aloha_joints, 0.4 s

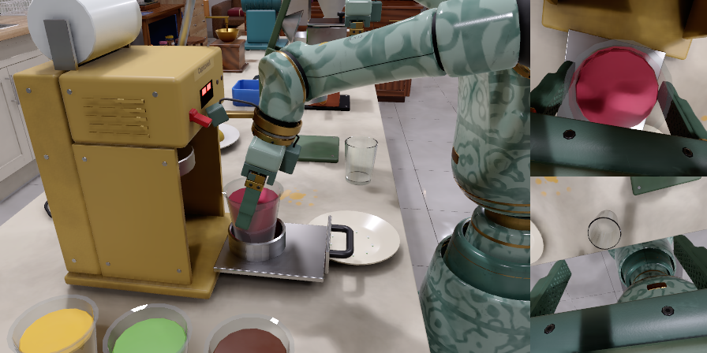R joints 126 2 -87 92 -104 113 -126, 407 64 255, 0 0 -100, 0 -100 0, 110. L joints -40 116 38 98 114 -65 46, 559 420 110, 30 -1 -95, 0 -100 1, 88. Torso joints 237. Camera 433 999 455, 15 -88 -45, -99 -16 -2
[-0.690, 2.033, 0.669, 1.711, 1.992, -1.142, 0.804, 0.80, 2.194, 0.035, -1.522, 1.602, -1.812, 1.977, -2.206, 1.00, 0.237]

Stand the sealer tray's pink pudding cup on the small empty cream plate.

[-0.624, 2.034, 0.668, 1.712, 2.050, -1.210, 0.809, 0.79, 2.194, 0.036, -1.522, 1.604, -1.812, 1.977, -2.205, 1.00, 0.237]
